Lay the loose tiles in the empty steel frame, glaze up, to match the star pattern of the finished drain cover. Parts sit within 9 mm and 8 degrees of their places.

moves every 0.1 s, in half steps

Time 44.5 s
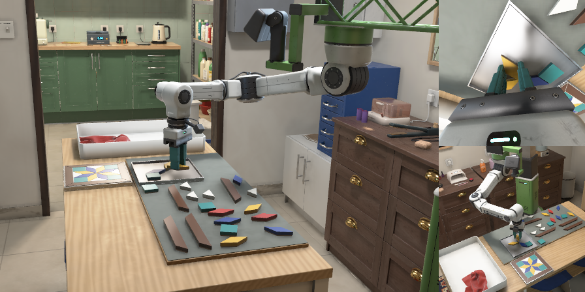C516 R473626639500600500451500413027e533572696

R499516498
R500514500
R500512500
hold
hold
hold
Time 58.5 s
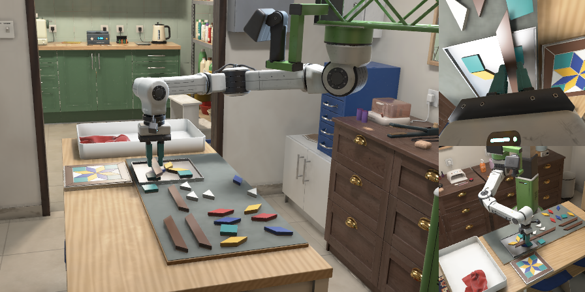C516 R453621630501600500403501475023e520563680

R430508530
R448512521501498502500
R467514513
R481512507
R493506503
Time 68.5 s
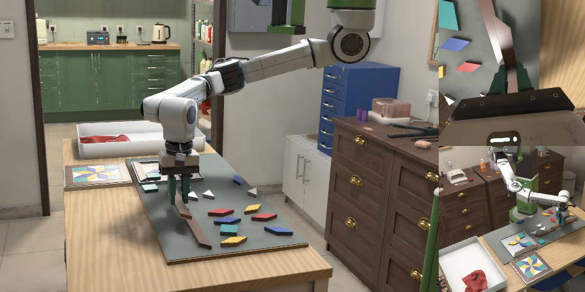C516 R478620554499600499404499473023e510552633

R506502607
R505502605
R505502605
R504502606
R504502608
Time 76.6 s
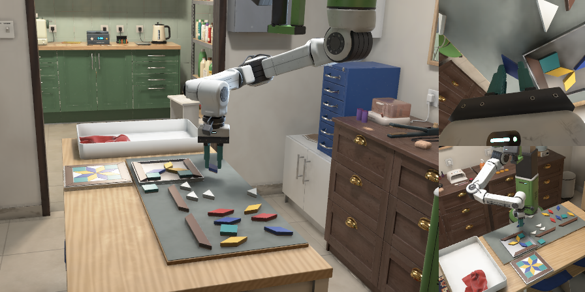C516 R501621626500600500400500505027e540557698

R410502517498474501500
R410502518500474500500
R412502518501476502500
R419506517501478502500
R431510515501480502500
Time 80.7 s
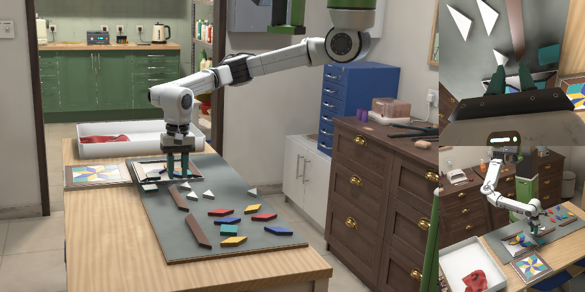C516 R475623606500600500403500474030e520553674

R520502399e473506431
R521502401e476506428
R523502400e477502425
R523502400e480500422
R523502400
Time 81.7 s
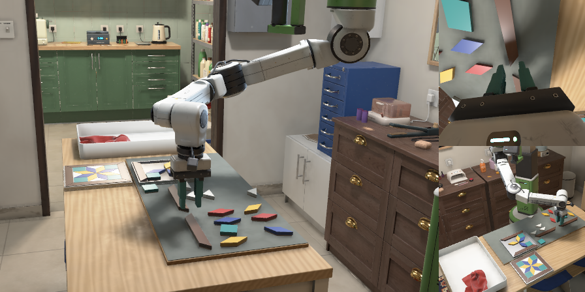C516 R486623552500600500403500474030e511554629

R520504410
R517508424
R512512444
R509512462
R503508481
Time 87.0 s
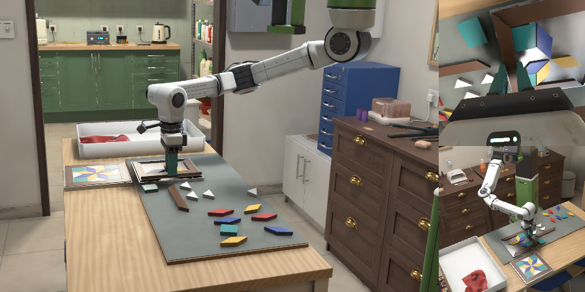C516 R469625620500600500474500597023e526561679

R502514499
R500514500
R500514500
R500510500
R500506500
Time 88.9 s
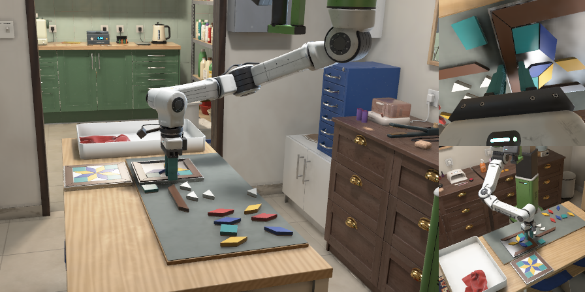C516 R469628620500600500474500597029e527562679

R499482498500500500518
R491482488
R481488475500498500500
R468494459500494500500
R459498445500492500500
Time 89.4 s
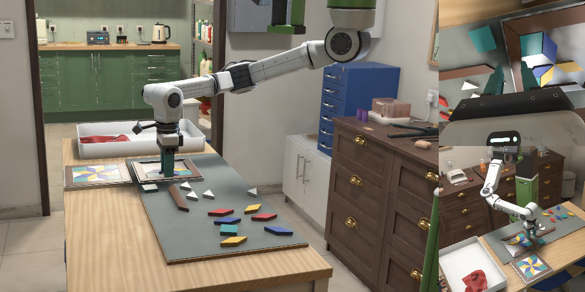C516 R465624615500600500472500596042e523559674

R454502439500492500500
R456506442500492500500
R467510455
R478510472499496503500
R488508485
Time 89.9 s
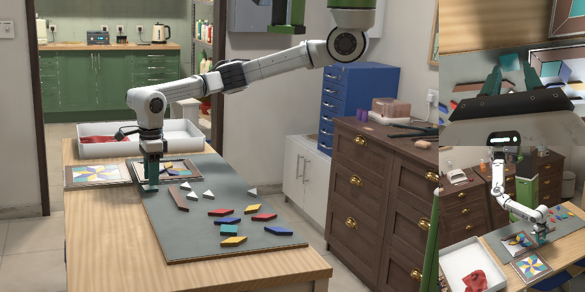C516 R455625602500600500467500594047e515557658

hold
R499504498
hold
hold
hold
R500516500
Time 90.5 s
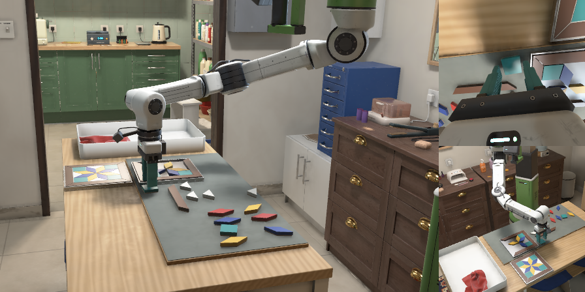C516 R454625602500600500466500594047e515557657

R500528500502500499489
R502524499
R502512499
hold
hold
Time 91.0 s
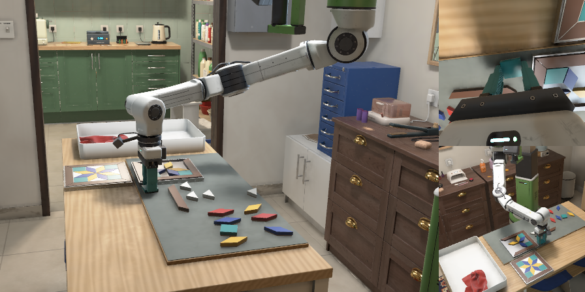C516 R454629602500600501466499594040e515558656

hold
hold
R500488500e500498506
R501472504
R504468516
R508474531500502500500
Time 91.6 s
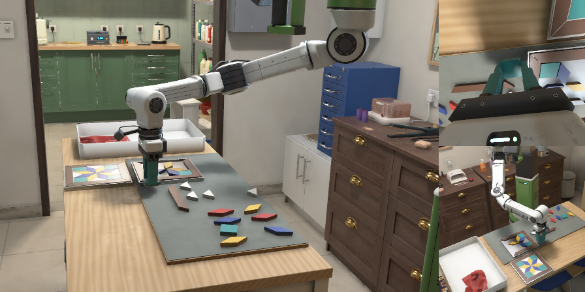C516 R455624604500600501466499594040e515557658

R516482550
R523486568499504498500
R527492584
R529498594500504500500
R530500598500504500500
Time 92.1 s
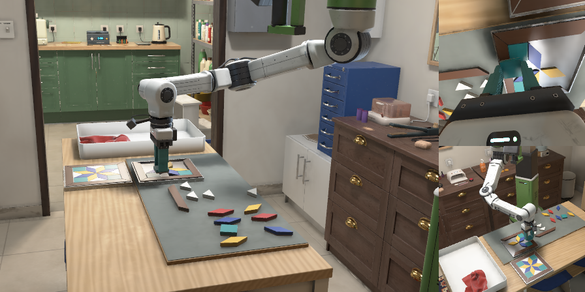C516 R462621625499600500470500595040e523557676

R531502595499504498500
R531502595499504498500e551506568
R529502594502504499500
R526506587500504500500
R523510575500504500500
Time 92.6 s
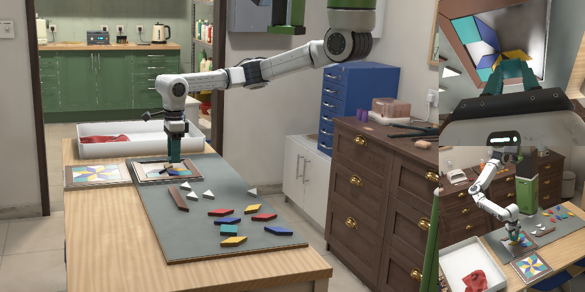C516 R470622649500600500473500596040e537559694

R520516555
R511516534
R505512517
R503506507
hold
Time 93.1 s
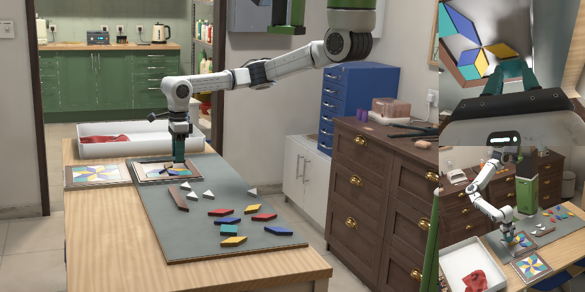C516 R472624656500600500474500596040e543560699

R500502500500502500500
hold
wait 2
R500504500
R497508499
R497512499
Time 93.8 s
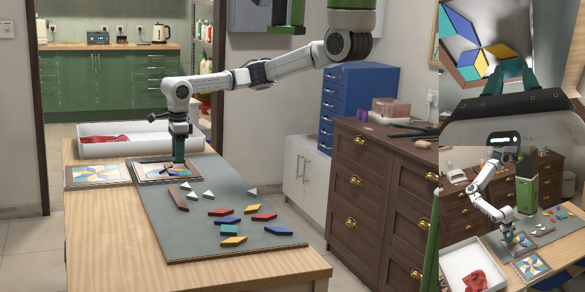C516 R472625656500600500475500597040e543560699

R500514500
R500514500
R500514500
R500510500
R500506500
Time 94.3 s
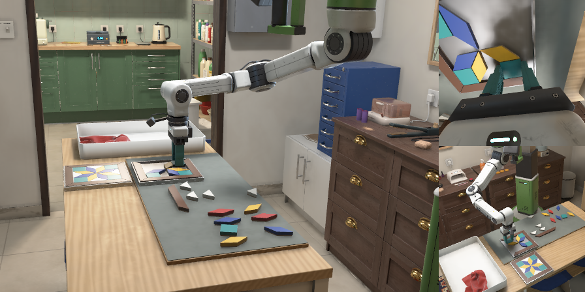C516 R472628656500600500475500597040e543562698

hold
hold
hold
R500502500500500500510
R500502500500500500506
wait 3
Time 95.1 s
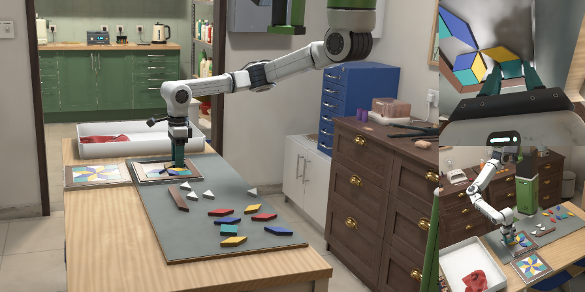C516 R472628656500600500475500597047e543562698

hold
R500496500
R502484499
R503480492500498500490
R507482480
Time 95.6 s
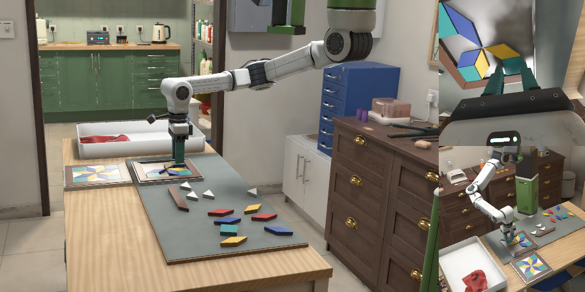C516 R472625655500600500474500597036e542560698

R514488460500496500500
R522492437500492500500
R530498419500490500500e482508477
R535500409500490500500e481512473
R535500404500490500500e473510465
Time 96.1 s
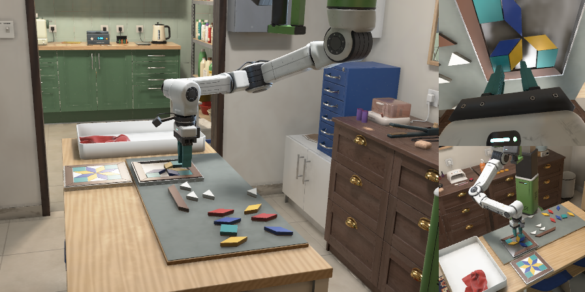C516 R479623635499600500467500594036e539562694

R537502403499490498500
R536502402499490498500
R536502402500490500500
R537502403500490500500
R537502403500488500500
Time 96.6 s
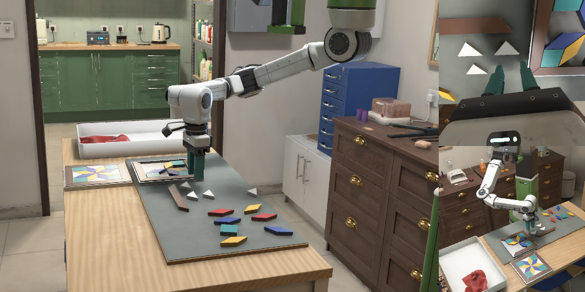C516 R488623611500600500459500591036e530564682

R536502402500488500500
R536502402500490500500e469510433
R537502403500490500500
R537502403500490500500
R534502402500490500500
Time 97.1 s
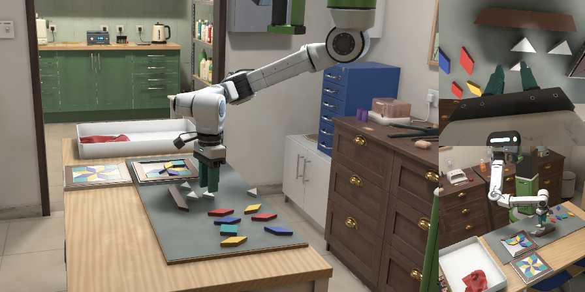C516 R497623585500600501450499586036e521566663

R534502402500490500500
R537502403498488501500
R537502403498488501500
R535502409500490500500
R529506417500492500500
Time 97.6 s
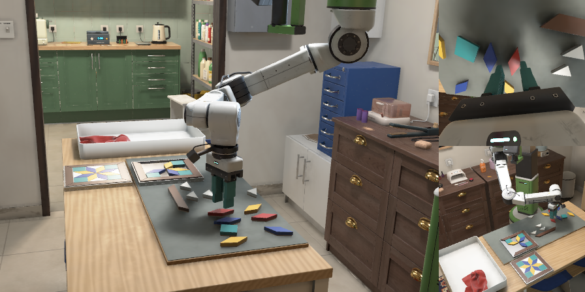C516 R506623559500600501441499581036e516565640

R523510435498494501500e500504440
R516512455498494501500
R509510475
R504506488
R502504495
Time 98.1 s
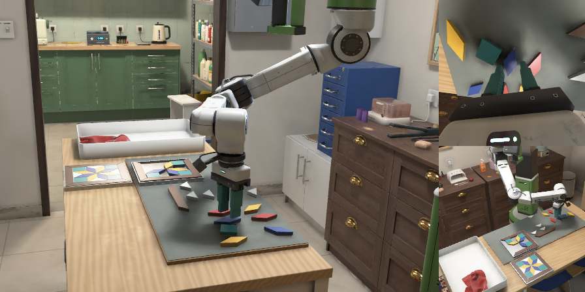C516 R510625548500600500438499578036e516566630

hold
hold
hold
R502516499
R502526499500500500488
R502522499
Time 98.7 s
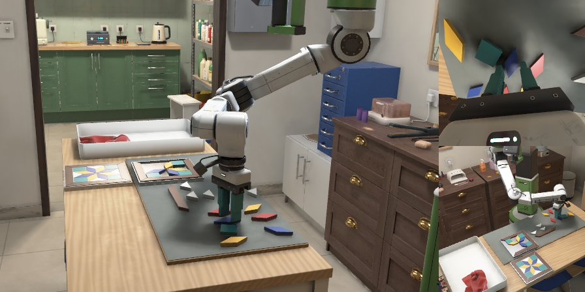C516 R511628547500600500438500578036e517568630

R500512500
hold
hold
hold
hold
R500486500
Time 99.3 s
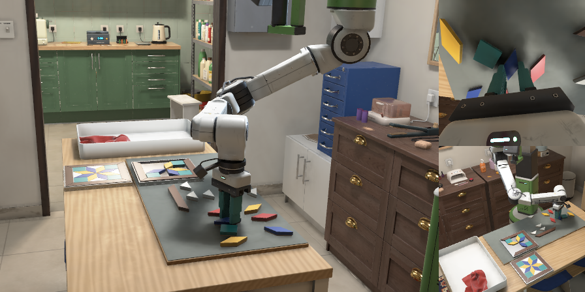C516 R510629547500600500438500578027e517568630

R499470503
R493468516500498500500
R489476532499496498500
R480482553499494498500
R471488572500492500500
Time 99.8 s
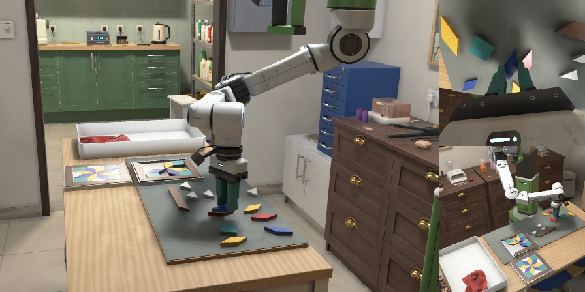C516 R508622554500600500436500577027e515565637

R464494588502490499500
R461498597502490499500e511496586
R460500600500490500500
R460502600500490500500
R462502599502490499500
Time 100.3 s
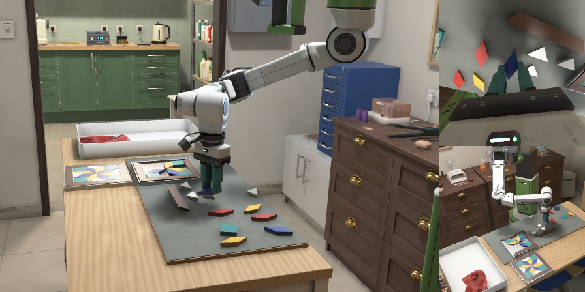C516 R498621580500600500429500570027e519564660

R460502600502488499500
R460502600500488500500
R460502600500490500500
R460502600500490500500
R459502598500490500500e531488561
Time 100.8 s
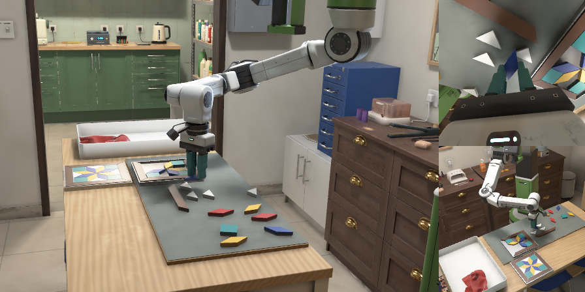C516 R487621607500600500422500563027e526559680

R460502600500490500500
R460502600500490500500
R460502600500490500500
R461502597500488500500
R465506589503490501500
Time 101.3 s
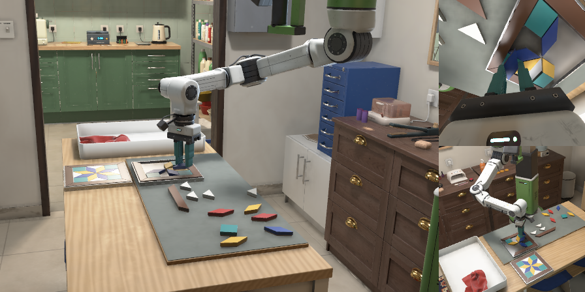C516 R478621631501600500417501555027e534556693

R468510577501492502500
R477514555500494500500
R486514536500496500500
R492512518
hold
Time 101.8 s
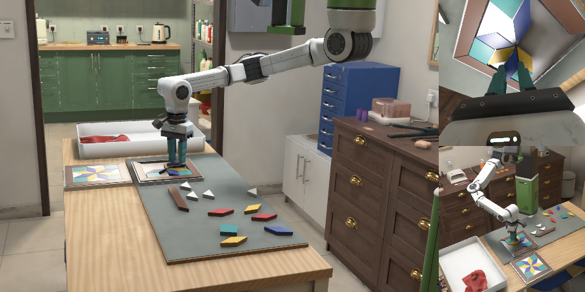C516 R472624648500600500413500550027e537555696

hold
hold
R500502500
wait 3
R502504499
R502508499
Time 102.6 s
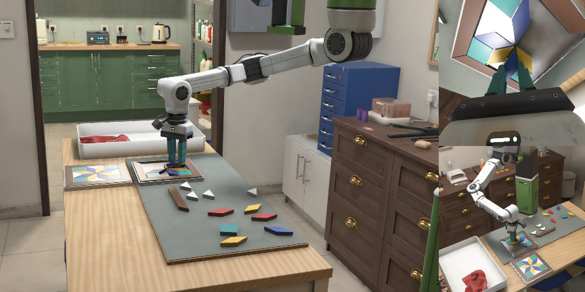C516 R472624648500600500413500550027e537555696

R500512500
R500514500
R500512500
R500510500
R500508500
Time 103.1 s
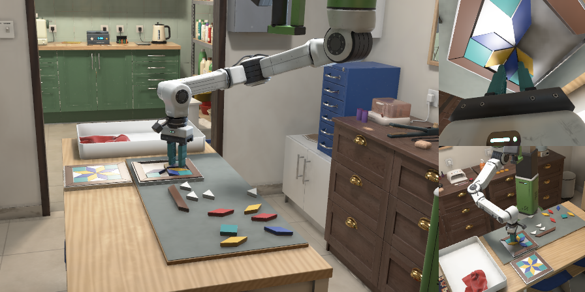C516 R472627648500600500413500550027e537556696

hold
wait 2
R500500500500500500510
R500500500500500500506
hold
hold
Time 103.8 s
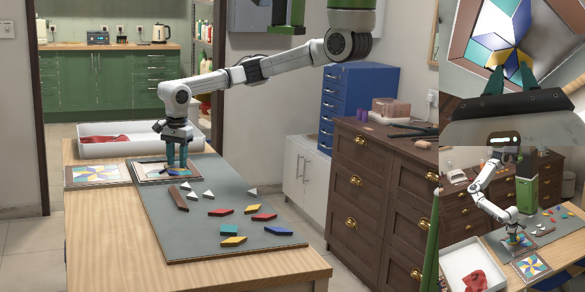C516 R472627648500600500413500550037e537556696

R500496500
R500486500e501494504
R506482493e504496505
R516488481
R528494461500498500500
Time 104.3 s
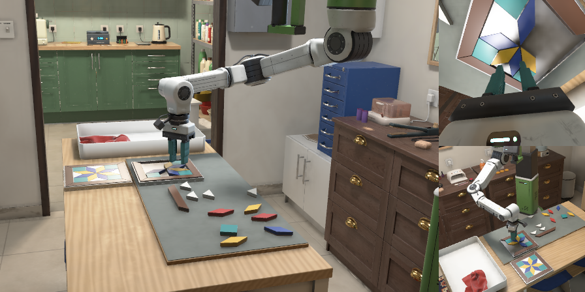C516 R474624645500600500413500550033e538556696

R540498443500496500500
R550500426500496500503
R559500416500496500500
R565502409500496500500
R565502409500496500500e481516469
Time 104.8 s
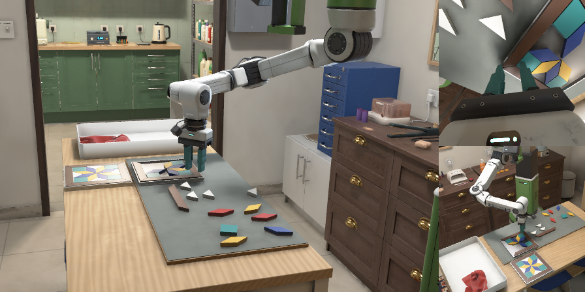C516 R488623623499600500412499547036e535558693

R563502408499496498500
R563502410499496498500
R563502410500494500500
R563502410
R563502410500496500500e470518436
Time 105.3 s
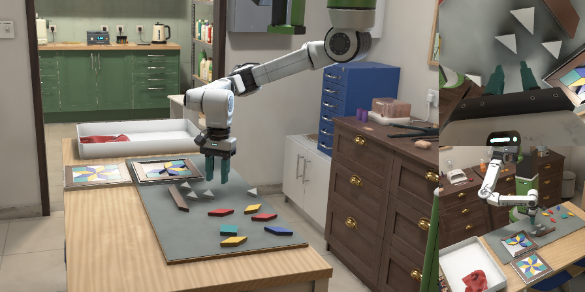C516 R503623601500600500410499543036e528562680

R565502409499496498500e473520431
R565502409499494498500e472518425
R563502410e472514419
R561504415500496500500e476514419
R553506423500496500500e482512423
